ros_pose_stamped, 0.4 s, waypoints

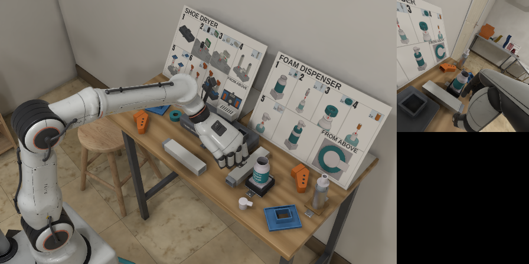R 603 -205 899, 15 2 -99, 8 -100 -1, 31, tips 21 30 176, 22 103 178, 9 62 105, -14 57 94, -31 55 85. Base. Camera -96 -792 1966, 48 50 -72, 70 -72 -3
pose: {position: {x: 0.6031, y: -0.2049, z: 0.8991}, orientation: {x: -0.996, y: -0.040, z: -0.075, w: 0.006}}
gripper: {position: 0.0306}
thumb: {thumb_x: 0.0215, thumb_y: 0.0303, thumb_z: 0.1763}
index: {index_x: 0.0217, index_y: 0.1029, index_z: 0.1777}
middle: {middle_x: 0.0092, middle_y: 0.0615, middle_z: 0.1052}
ring: {ring_x: -0.0138, ring_y: 0.0573, ring_z: 0.0938}
little: {little_x: -0.0305, little_y: 0.0554, little_z: 0.0849}
base: {forward: 0.0000, left: 0.0000, turn_left: 0.000}

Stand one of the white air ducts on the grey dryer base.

pose: {position: {x: 0.5940, y: -0.2278, z: 0.8522}, orientation: {x: -0.996, y: -0.002, z: -0.084, w: -0.001}}
gripper: {position: 0.0307}
thumb: {thumb_x: 0.0215, thumb_y: 0.0301, thumb_z: 0.1762}
index: {index_x: 0.0216, index_y: 0.1029, index_z: 0.1777}
middle: {middle_x: 0.0092, middle_y: 0.0616, middle_z: 0.1054}
ring: {ring_x: -0.0137, ring_y: 0.0573, ring_z: 0.0940}
little: {little_x: -0.0303, little_y: 0.0554, little_z: 0.0850}
base: {forward: -0.0001, left: -0.0001, turn_left: 0.000}
